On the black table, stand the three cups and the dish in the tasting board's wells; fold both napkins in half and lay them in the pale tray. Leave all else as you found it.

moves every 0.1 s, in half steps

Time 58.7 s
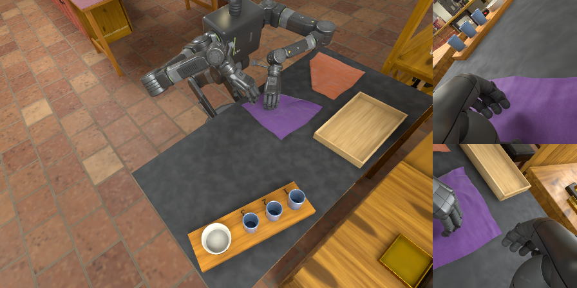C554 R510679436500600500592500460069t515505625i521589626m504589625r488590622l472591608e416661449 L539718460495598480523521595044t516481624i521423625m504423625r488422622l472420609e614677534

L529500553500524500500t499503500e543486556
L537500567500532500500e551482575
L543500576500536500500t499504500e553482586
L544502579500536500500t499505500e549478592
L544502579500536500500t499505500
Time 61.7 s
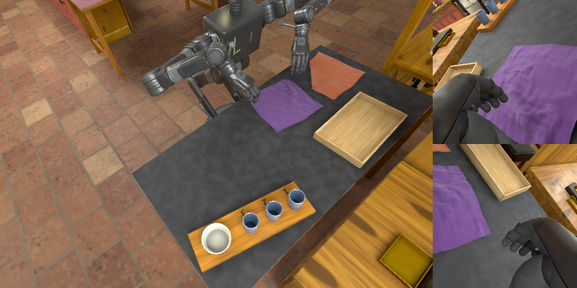C554 R510678436500600500592500460069t515505625i521589626m504589625r488590622l472591608e416661449 L574693497494599491511510599070t515496624i521411625m504411625r487410622l472408608e630649587

L525470497506458498500e488462485
L524472495506460498500e489466483
L524470495506460498500
L524472495508460499500
L525472497508458499500
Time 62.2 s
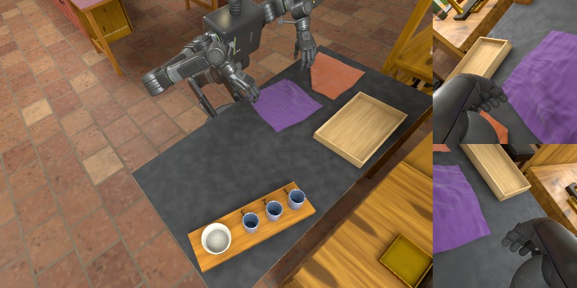C554 R510679436500600500592500460069t515505625i521589626m504589625r488590622l472591608e416661449 L580686496498600495477504597070t515496624i521411625m504411625r487410622l472408608e628641583

L524470495506458500500
L524472495506460498500
L522474496506464498500
L516480498506474498500
L511486500504482499500
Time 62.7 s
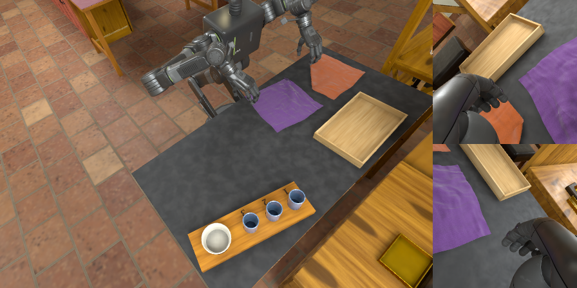C554 R510679436500600500592500460069t515505625i521589626m504589625r488590622l472591608e416661449 L585681494500600500450500587070t515496624i521411625m504411625r487410622l472408608e624634578

L507492502502490499500
hold
hold
hold
R508508510500506500500 L497510497
R519520516499512498500 L494522491497502499500e500502489
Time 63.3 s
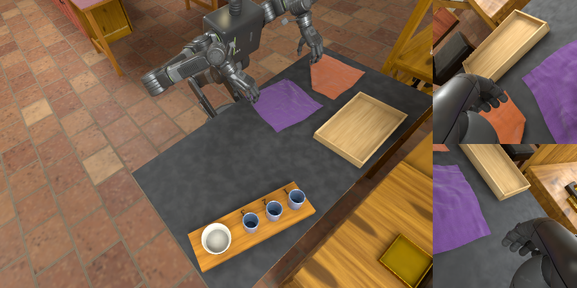C554 R511680437500600500591500458069t515505625i521589626m504589625r488590622l472591608e416661449 L585681494500600500448500585070t515496624i521411625m504411625r487410622l472408608e624633576

R534540525497522499500 L493544481497504499500e502510478
R545554534497530499500 L490558474497506499500e501518465
R553568542497538499500 L487576466497508499500e503530452
R557572542499540498500 L485582463497510499500e504536449
R558572544499540496500 L485584463496508500500e501538448
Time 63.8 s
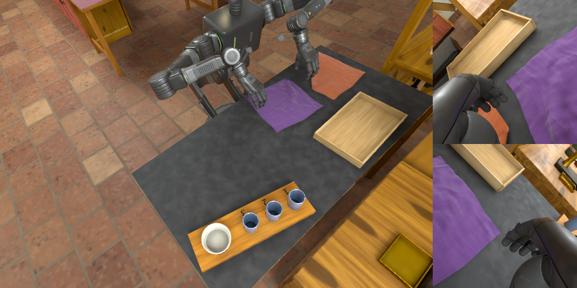C554 R521693444501600498578498438069t515505625i521589626m504589625r488590622l472591608e425661443 L583695487501600498452502588070t515496624i521411625m504411625r487410622l472408608e624638568

R558572544499540496500 L488578468496508500500
R550568540497538497500 L491564478
R541562533497534499500 L495550487497504499500
R527552524499522498500 L498538494
R517544515499512498500 L497534497
